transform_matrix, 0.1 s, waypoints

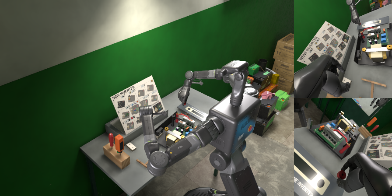R 512 -245 92, 1 0 -100, -23 97 0, 11, tips 15 29 125, 15 66 125, 6 45 65, -10 42 58, -22 41 53. L 367 302 273, 0 0 -100, -71 71 0, 19, tips 15 -23 124, 15 -71 125, 6 -43 74, -10 -40 66, -22 -39 59. Base. Camera -531 1197 1375, 58 -57 -57, -70 -71 -1
right matrix: -0.973 -0.232 0.005 0.512 -0.232 0.973 -0.003 -0.245 -0.005 -0.005 -1.000 0.092; gripper: 0.011; thumb: 0.015 0.029 0.125; index: 0.015 0.066 0.125; middle: 0.006 0.045 0.065; ring: -0.010 0.042 0.058; little: -0.022 0.041 0.053
left matrix: -0.707 -0.708 0.004 0.367 -0.708 0.707 -0.002 0.302 -0.001 -0.004 -1.000 0.273; gripper: 0.019; thumb: 0.015 -0.023 0.124; index: 0.015 -0.071 0.125; middle: 0.006 -0.043 0.074; ring: -0.010 -0.040 0.066; little: -0.022 -0.039 0.059
base: 0.000 0.000 0.000

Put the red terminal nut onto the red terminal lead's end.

right matrix: -0.948 -0.320 0.003 0.507 -0.320 0.948 -0.003 -0.230 -0.002 -0.004 -1.000 0.096; gripper: 0.000; thumb: 0.016 0.036 0.123; index: 0.016 0.060 0.124; ring: -0.010 0.043 0.058; little: -0.021 0.040 0.054
left matrix: -0.708 -0.706 0.005 0.366 -0.706 0.708 -0.001 0.302 -0.003 -0.004 -1.000 0.273; gripper: 0.020; thumb: 0.016 -0.023 0.124; middle: 0.006 -0.044 0.074; little: -0.021 -0.040 0.059
